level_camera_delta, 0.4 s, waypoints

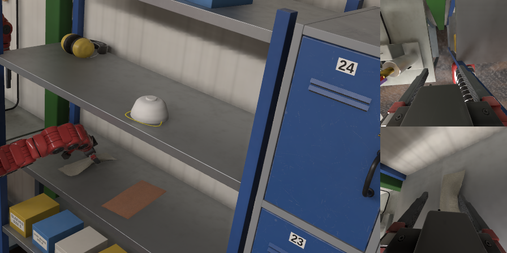R -264 1002 1767, 11 65 75, 60 56 -58, 80. L -679 821 1948, 0 100 0, 77 0 -64, 80. Camera 1057, 6 43 90, 99 -13 0

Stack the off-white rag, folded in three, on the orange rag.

R488502512501500501500 L500500500500500500500
